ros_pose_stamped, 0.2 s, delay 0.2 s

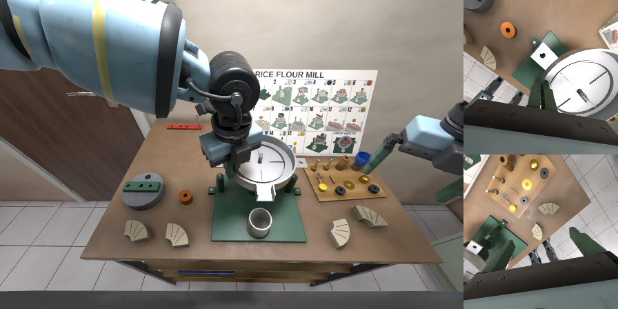R 369 -341 201, 0 0 -100, -53 -85 0, 110. L 420 0 163, 1 0 -100, 49 -87 1, 4. Base. Head 0 47. Camera 183 0 476, 68 0 -73, 0 -100 0
right_pose: {position: {x: 0.3690, y: -0.3406, z: 0.2013}, orientation: {x: -0.962, y: 0.274, z: 0.002, w: 0.001}}
right_gripper: {position: 0.1100}
left_pose: {position: {x: 0.4200, y: 0.0000, z: 0.1631}, orientation: {x: 0.967, y: 0.254, z: 0.005, w: 0.003}}
left_gripper: {position: 0.0040}
base: {forward: 0.0000, left: 0.0000, turn_left: 0.000}
head: {pan: 0.000, tilt: 0.819}

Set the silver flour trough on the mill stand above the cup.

right_pose: {position: {x: 0.3690, y: -0.3405, z: 0.2013}, orientation: {x: -0.962, y: 0.274, z: 0.002, w: 0.001}}
left_pose: {position: {x: 0.4200, y: -0.0002, z: 0.1233}, orientation: {x: 0.967, y: 0.253, z: 0.006, w: 0.007}}
left_gripper: {position: 0.0004}
base: {forward: 0.0000, left: -0.0001, turn_left: 0.000}
head: {pan: -0.001, tilt: 0.816}
